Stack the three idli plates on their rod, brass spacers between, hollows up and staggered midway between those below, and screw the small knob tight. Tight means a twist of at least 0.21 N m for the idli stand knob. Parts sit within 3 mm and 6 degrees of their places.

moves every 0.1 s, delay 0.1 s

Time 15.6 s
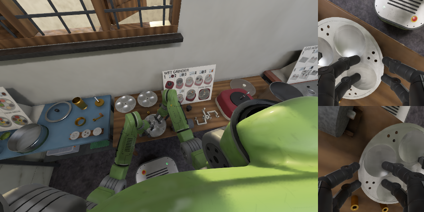C558 R499683335482598487423478440038t519473646i518527647m482527647r482473646e533631270 L472684314518598513423522440037t518527647i518473647m482473647r482527647e444641233

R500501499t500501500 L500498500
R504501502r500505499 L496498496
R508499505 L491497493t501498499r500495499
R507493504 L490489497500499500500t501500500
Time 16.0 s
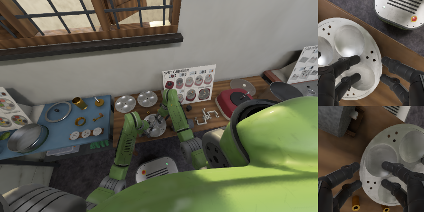C558 R500684336482597487423478440037t519474646i518527647m482527647r482476646e533631270 L471684313518598513423522440035t518525646i518473647m482473647r482523645e443641233

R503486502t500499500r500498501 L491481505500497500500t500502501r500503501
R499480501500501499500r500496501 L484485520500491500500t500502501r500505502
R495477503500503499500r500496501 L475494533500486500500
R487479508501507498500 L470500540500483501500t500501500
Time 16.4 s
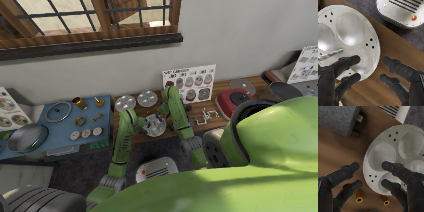C558 R501678337483598487422478441038t519473646i518527647m482527647r482475646e533629272 L465679319517597515428523434037t518526647i518473647m482473647r482525646e443641235

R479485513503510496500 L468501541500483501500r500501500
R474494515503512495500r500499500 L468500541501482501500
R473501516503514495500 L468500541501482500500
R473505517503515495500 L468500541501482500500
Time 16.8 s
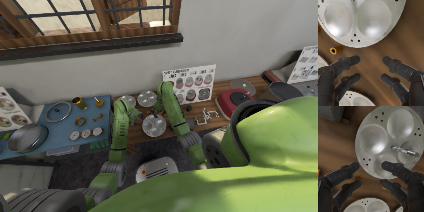C558 R493673343487599492413485453038t519473646i518527647m482527647r482474646e530628277 L453679336512598518447522418038t518527647i518473647m482473647r482527647e443639248

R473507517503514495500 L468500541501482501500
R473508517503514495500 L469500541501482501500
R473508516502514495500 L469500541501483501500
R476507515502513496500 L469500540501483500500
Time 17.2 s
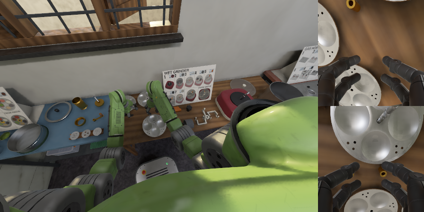C558 R480677351495600498404494473038t519473646i518527647m482527647r482473646e521628286 L438680355507598521471522407038t518527647i518473647m482473647r482527647e440633267

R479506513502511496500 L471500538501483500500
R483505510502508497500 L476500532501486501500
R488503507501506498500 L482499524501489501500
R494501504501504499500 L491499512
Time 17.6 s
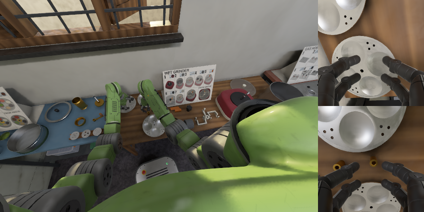C558 R473679356500600499401500486038t519473646i518527647m482527647r482473646e515626291 L428680369503598521491522403038t518527647i518473647m482473647r482527647e436626279

hold
L501499499
hold
hold
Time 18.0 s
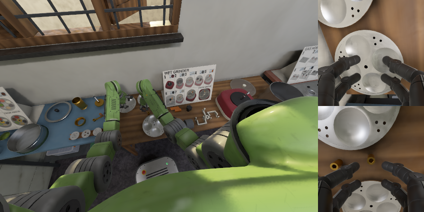C558 R473679357500600500401500487038t519473646i518527647m482527647r482473646e515626292 L427680370502598522492522403038t518527647i518473647m482473647r482527647e436626280

hold
R500510499e499507501 Le500505502
R500520499
R500524498
